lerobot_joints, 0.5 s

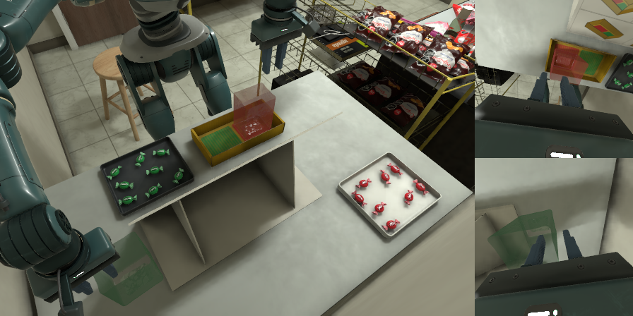R joints 86 43 -106 43 102 -75 -4, 578 -457 101, 0 0 -100, 4 -100 0, 36. L joints 83 33 -80 115 -92 99 78, 383 92 210, 0 1 -100, -7 -100 -1, 28. Torso joints 429. Base. Camera 824 -334 652, -48 35 -81, 58 82 1
{"right_j1.pos": 85.9, "right_j2.pos": 43.3, "right_j3.pos": -105.9, "right_j4.pos": 42.8, "right_j5.pos": 101.7, "right_j6.pos": -75.2, "right_j7.pos": -4.0, "right_grip.pos": 33, "left_j1.pos": 83.3, "left_j2.pos": 33.1, "left_j3.pos": -79.9, "left_j4.pos": 115.2, "left_j5.pos": -92.4, "left_j6.pos": 98.6, "left_j7.pos": 77.5, "left_grip.pos": 25, "t1.pos": 429.2, "forward.pos": 0.0, "left.pos": 0.0, "turn_left.pos": 0.0}

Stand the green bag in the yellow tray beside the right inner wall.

{"right_j1.pos": 81.7, "right_j2.pos": 41.1, "right_j3.pos": -104.6, "right_j4.pos": 38.5, "right_j5.pos": 101.9, "right_j6.pos": -72.8, "right_j7.pos": -6.3, "right_grip.pos": 25, "left_j1.pos": 83.3, "left_j2.pos": 33.1, "left_j3.pos": -80.0, "left_j4.pos": 115.2, "left_j5.pos": -92.4, "left_j6.pos": 98.5, "left_j7.pos": 77.5, "left_grip.pos": 25, "t1.pos": 429.3, "forward.pos": -0.1, "left.pos": 0.1, "turn_left.pos": 0.0}
